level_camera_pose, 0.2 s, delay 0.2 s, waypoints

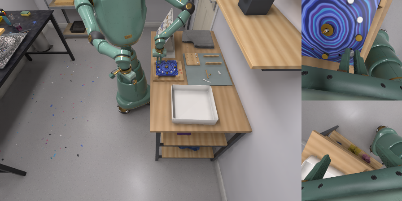R -149 739 644, 0 100 0, -76 0 64, 110. L 56 912 1049, 0 100 2, -100 0 -2, 11. Base. Camera 1797, -1 82 58, 100 2 0
R463685411500600500424500564110 L514728512500600502400500498011 B500500500

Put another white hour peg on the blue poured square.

R463685411500600500424500565110 L514729512500600501400500497006 B500500499
